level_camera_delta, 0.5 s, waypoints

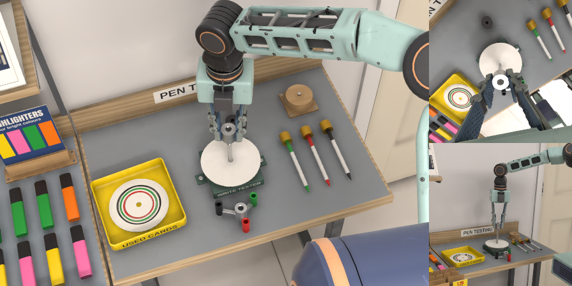R -29 1009 704, 0 100 0, 100 0 -10, 27. Base. Camera 1159, -5 83 56, 100 6 0

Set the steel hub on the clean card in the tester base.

R500528500500500500492 B500500500
